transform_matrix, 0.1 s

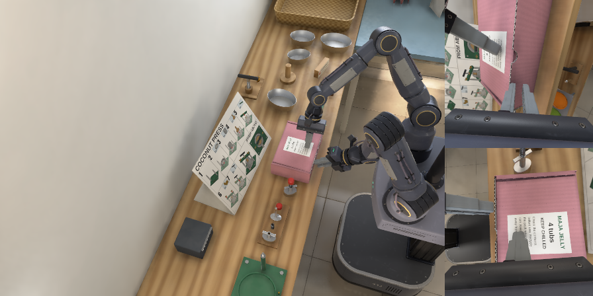R 471 -6 94, 0 43 -90, 100 0 0, 0. L 407 60 74, 77 1 -64, -64 -1 -77, 12. Base. Camera 355 976 1464, 27 -51 -81, -94 -34 -10
right matrix: -0.002 1.000 0.001 0.471 0.904 0.002 0.427 -0.006 0.427 0.001 -0.904 0.094; gripper: 0.000
left matrix: 0.011 -0.644 0.765 0.407 -1.000 -0.007 0.009 0.060 0.000 -0.765 -0.644 0.074; gripper: 0.012
base: 0.000 0.000 0.000

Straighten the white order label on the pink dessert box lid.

right matrix: -0.003 1.000 0.005 0.472 0.904 0.001 0.428 -0.012 0.428 0.006 -0.904 0.129; gripper: 0.040
left matrix: 0.010 -0.643 0.766 0.391 -1.000 -0.007 0.008 0.065 0.001 -0.766 -0.643 0.101; gripper: 0.050
